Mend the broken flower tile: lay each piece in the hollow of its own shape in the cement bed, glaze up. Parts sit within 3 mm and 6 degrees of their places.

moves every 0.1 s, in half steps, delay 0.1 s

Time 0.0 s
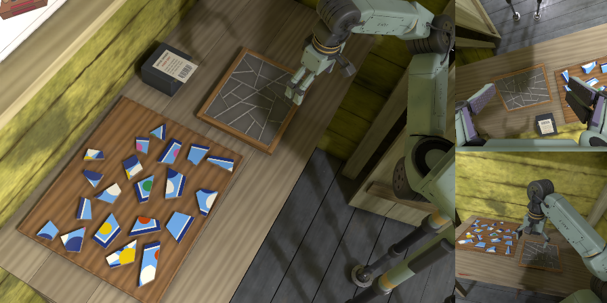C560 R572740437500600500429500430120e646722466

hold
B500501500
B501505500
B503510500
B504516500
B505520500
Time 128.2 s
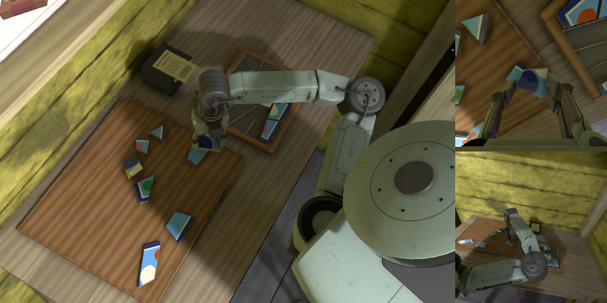C560 R517797431500600500596500527057e608741427

R606500590500560500500
R604502590501558498500e571508462
R598504583501556498500
R582508570501546498500
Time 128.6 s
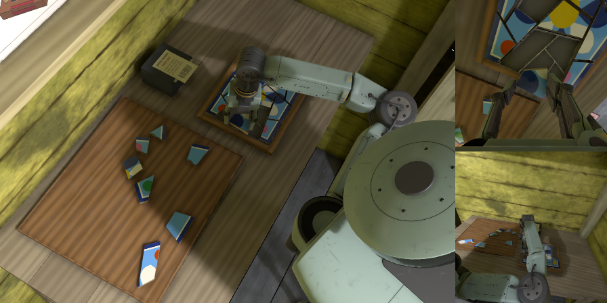C560 R539797450499600500599500484057e624742418

R561510553501534498500
R536512534501522498500
R522514520500514500500
R511512509
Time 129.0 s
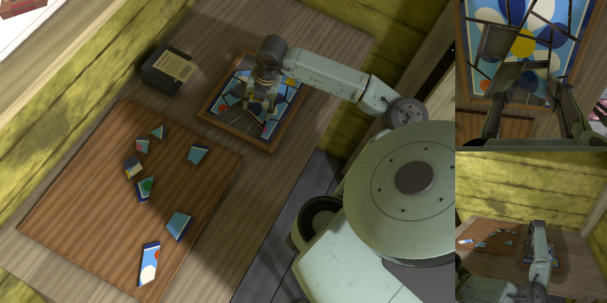C560 R549800458500600499594500465057e628743415

R503510503502502501500
R500508500
R500506500
hold
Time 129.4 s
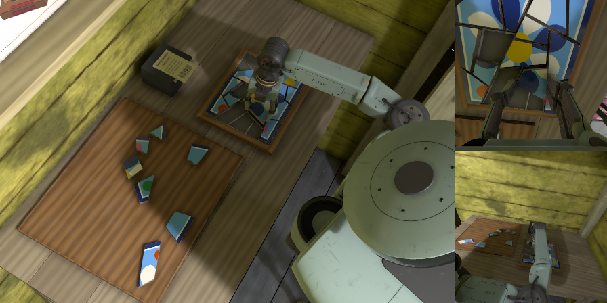C560 R550801459500600500593501464057e629744415

hold
hold
R498506499
R498512499
R500512500
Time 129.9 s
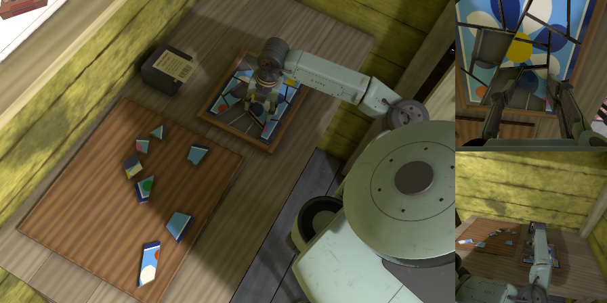C560 R549803459500600500594500465057e629745415

R500506500
R500502500
hold
hold
R500500500500500500510
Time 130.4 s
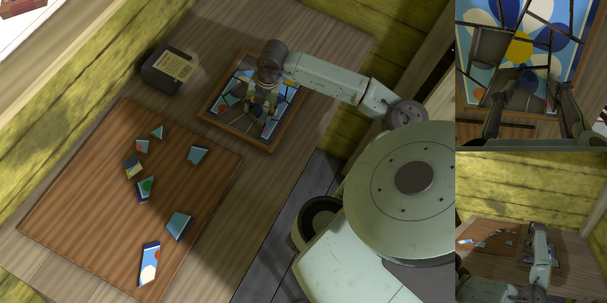C560 R549804459500600500594501465057e629745416

R500500500500500500504
hold
hold
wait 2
R500492500
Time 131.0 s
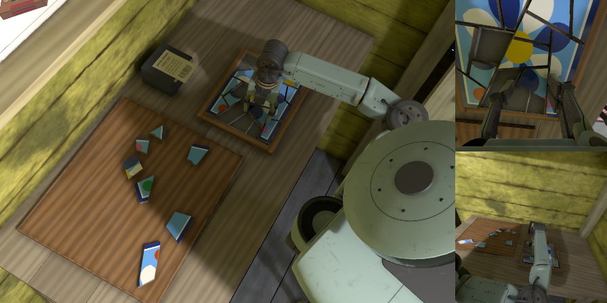C560 R549804459500600500594500465061e629745416

R498484499
R489478491500502500500
R473476481500504500495
R447478461500508500500
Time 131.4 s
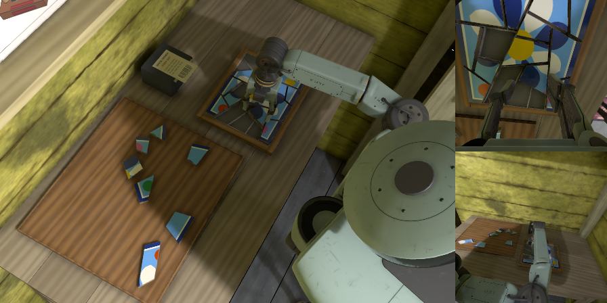C560 R547800457500600500593501463060e628742416

R421482444500512500500
R402488432500514500500
R393494424498514499500e426496544
R391502422498514499500e418512549
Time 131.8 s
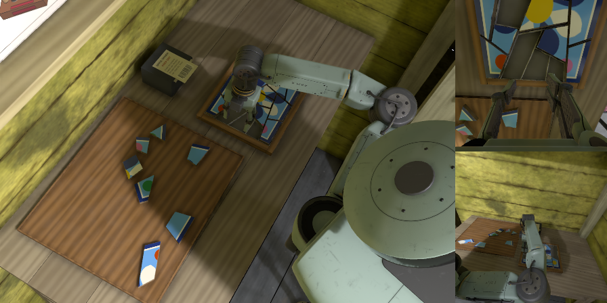C560 R527797443500600500589500454056e615738422

R396510426500516500500e416508542
R416514440500512500500
R440516456499508502500
R463518474499506502500
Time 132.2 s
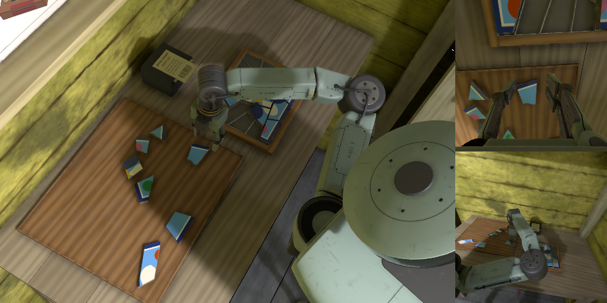C560 R509799429501600500585500447056e599738429

R480518485
R491516494
R498512499
R500508500
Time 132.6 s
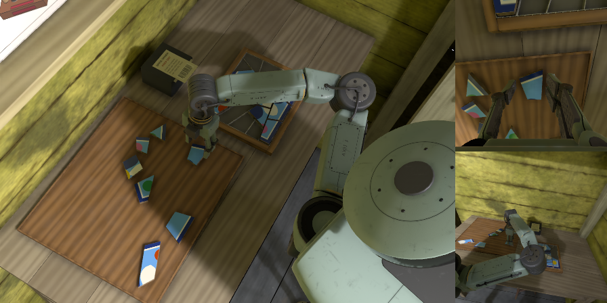C560 R506803428500600500584500445056e596739430

R500504500
R500502500
hold
hold
R500508500
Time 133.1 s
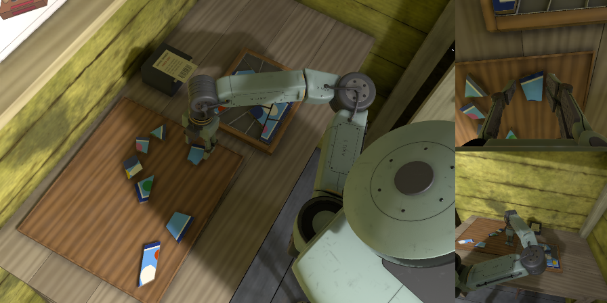C560 R506803427500600500584500445056e596739430

R500514500500502500500
R500516500
R500512500
R500508500
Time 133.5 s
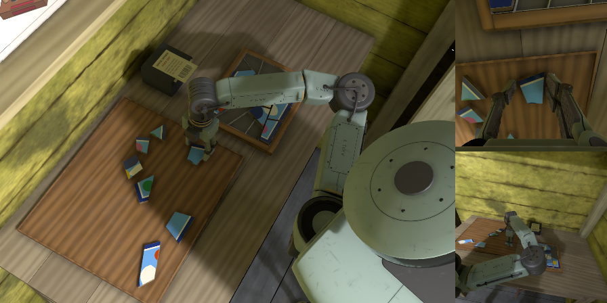C560 R506806427500600500583500445056e596740430

R500504500
R500502500
hold
R500500500500500500487
hold
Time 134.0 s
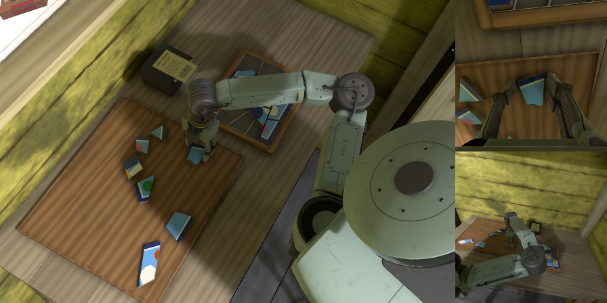C560 R506807427500600500583500445056e596741430

hold
hold
hold
hold
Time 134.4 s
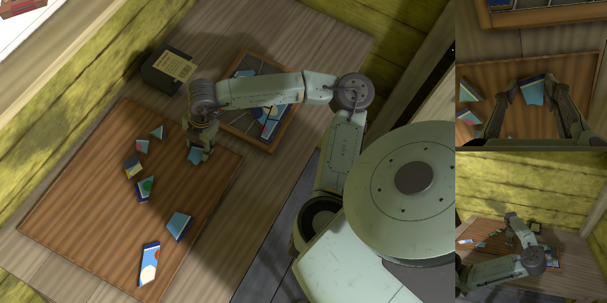C560 R506807427500600500583500445048e596741430

hold
hold
R500494500
R500484500500498500500
R501474503500494500500
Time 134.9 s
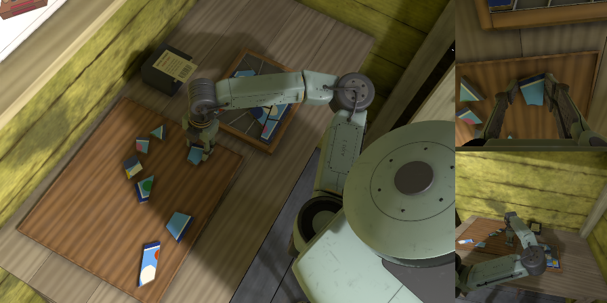C560 R506805427500600500584500445048e596740430

R505468504500486500500
R512468507500468500500
R519470512500450500500
R525478519500434500500
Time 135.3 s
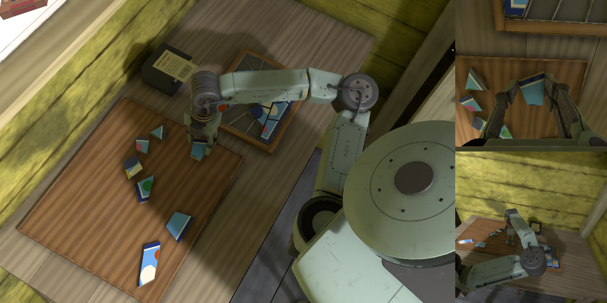C560 R508799429500600500594500465048e599739429

R529486520500424500500
R530494521500420500500e524536503
R531498519501420498500
R530500521501418498500
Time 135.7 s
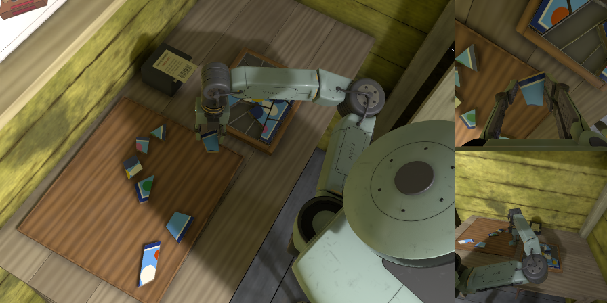C560 R515797434500600500597500523048e605746429

R529500520500418500500
R530500521500418500500
R531500519500418500500e526502489
R529500518500418500500e525492486
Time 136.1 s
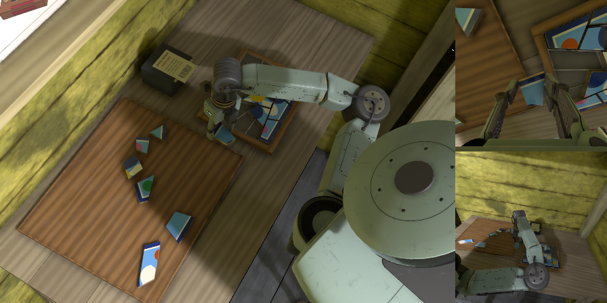C560 R521797438500600500567500574048e610750428

R530500521500420500500e523506490
R530500521501418498500e524500488
R530500521501418498500e522494487
R531498519500418500500e522504489
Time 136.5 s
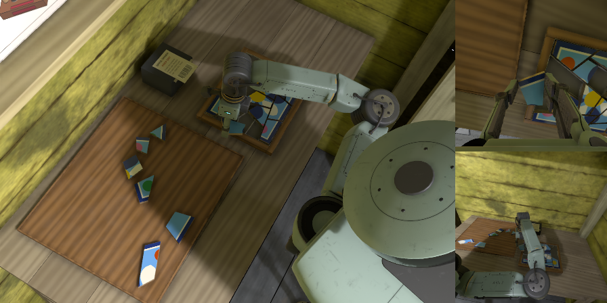C560 R528797442500600500513500599048e615750426

R529500520500418500500e524504488
R529504520500422500500e523494486
R527504518501426498500e522504489
R523508513500440500500e516512493
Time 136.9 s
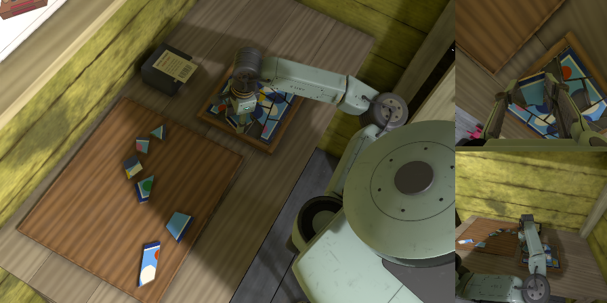C560 R534797446500600500456500590048e620751423

R515510510500458500500e510516497
R510512508501474498500
R505512504500484500500
R502512501500492500500
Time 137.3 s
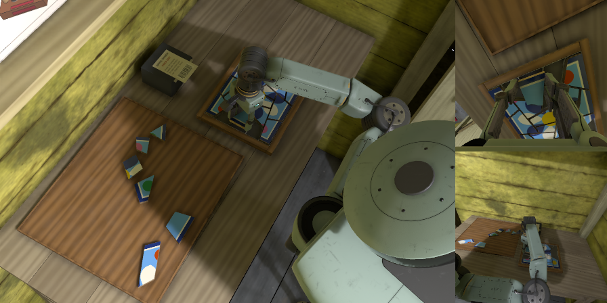C560 R536800448500600500437500578048e622754423

R502510501
R500506500
R500504500500500500500
hold
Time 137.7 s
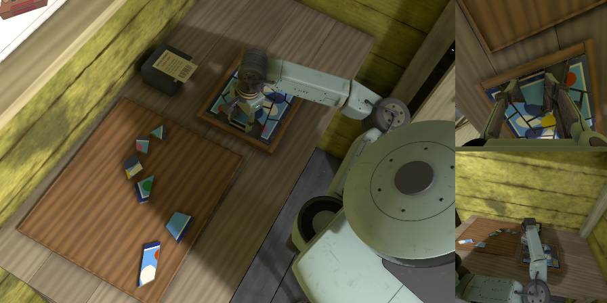C560 R537802448500600500436500577048e622755423

hold
hold
R500506500
R500514500
R500514500
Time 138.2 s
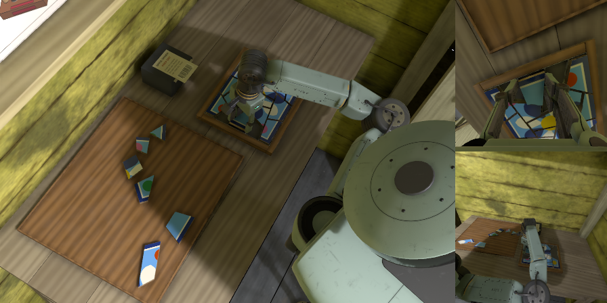C560 R537803448500600500436500577048e622756423

R500510500
R500508500
hold
R500502500
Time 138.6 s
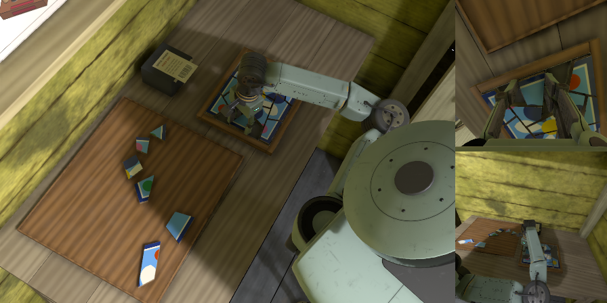C560 R537805448500600500436500577048e622756423

hold
hold
R500500500500500500510
R500500500500500500504
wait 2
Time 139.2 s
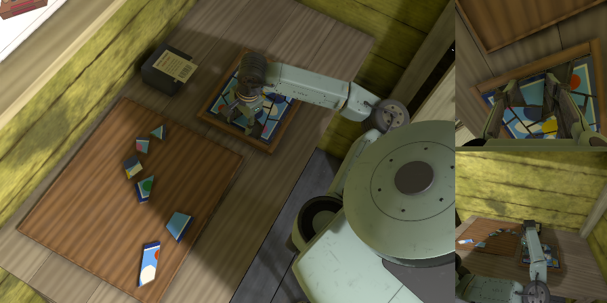C560 R537805448500600500436500577053e622757423

hold
hold
R500494500
R498486499
R490478492
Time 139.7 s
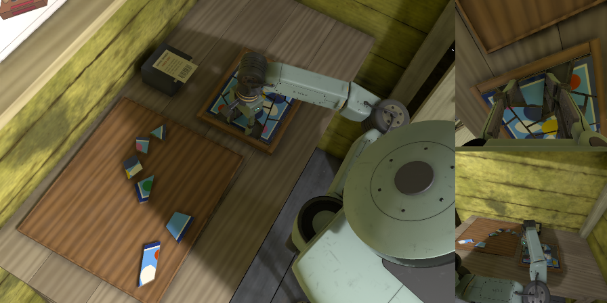C560 R537804448500600500436500577052e622756423

R481474484500500500515
R460474466500502500500
R438478451500504500500
R419484435500506500500
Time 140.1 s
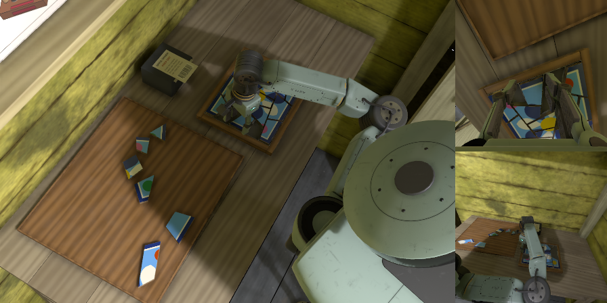C560 R530799443500600500437500577059e616752426

R408490424500506500500
R401496419500506500500
R397498418500506500500
R401500419497506501500
